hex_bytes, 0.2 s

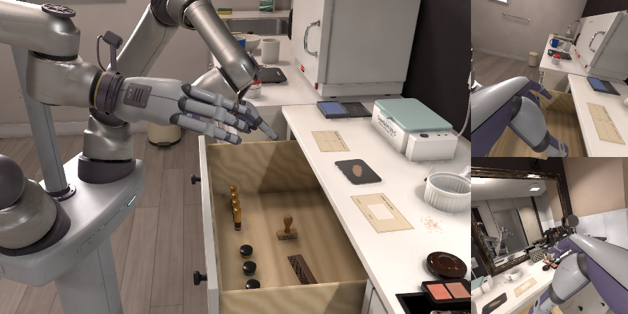R -34 265 635, 73 55 42, 63 -29 -72, 106, tips 16 -12 136, 28 115 137, 6 116 138, -18 116 134. L 64 433 962, 67 71 23, 41 -9 -91, 59, tips 17 4 136, 28 -106 138, 5 -36 98, -11 -31 88. Camera 1422, 0 47 88, 100 0 0

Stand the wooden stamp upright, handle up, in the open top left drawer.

done
